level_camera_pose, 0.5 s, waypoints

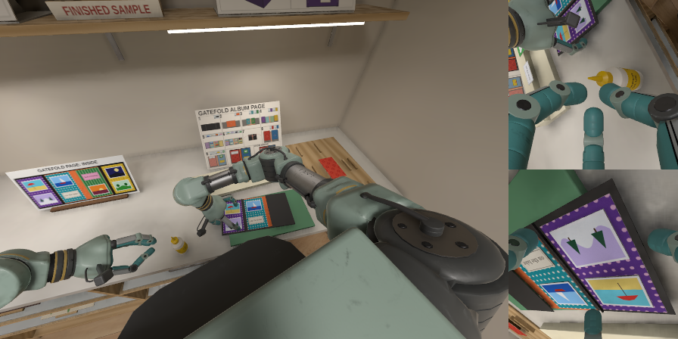R -96 644 303, 43 90 7, -58 22 79, 100, tips 0 -58 146, 50 29 147, -50 29 146. L -300 508 155, 60 67 44, 24 37 -90, 14, tips 0 15 147, 13 -7 147, -14 -7 147. Base. Head -29 49. Camera 685, 0 75 66, 100 0 0
R476661326543590507442522579100t500500500i500500500m500500500 L425627289560567544524537410014t500500500i500500500m500500500 B500500500 E500500

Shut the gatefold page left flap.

R478661326543590507442522579100 Lm500501500
